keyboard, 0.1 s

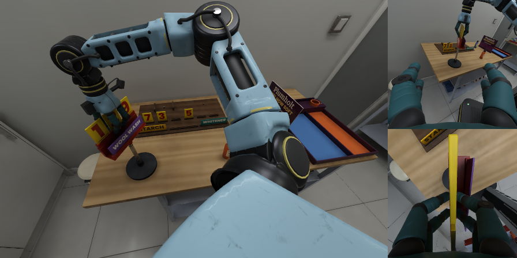R -257 338 327, 0 100 0, 93 0 -36, 3, tips 19 -10 130, 19 10 131, -19 10 131, -19 -10 131. L -478 313 -55, 40 26 88, 91 -18 -36, 112, tips 19 66 131, 19 -66 131, -19 -66 131, -19 66 131. Base. Head -54 47. Camera 1427, 0 73 68, 100 0 0

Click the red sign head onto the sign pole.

R> f2 x3
